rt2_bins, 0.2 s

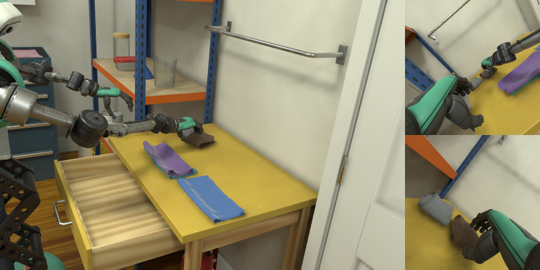R 774 -61 909, 55 15 -82, 80 21 57, 50, tips 15 15 124, 21 79 125, 4 79 125, -13 80 121, -27 81 109. L 500 56 1006, 42 -6 -90, -89 14 -43, 60, tips 15 -9 125, 21 -84 126, 4 -84 125, -12 -85 122, -28 -86 109. Base. Camera 73 -1345 1515, 47 80 -38, 87 -48 7

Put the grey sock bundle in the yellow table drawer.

0 132 130 120 128 128 128 123 128 128 128 128 128 128 128 128 128 128 128 128 128 128 128 128 128 128 128 128 128 97 128 128 128 128 128 128 128 128 128 128 128 128 128 128 128 128 128 128
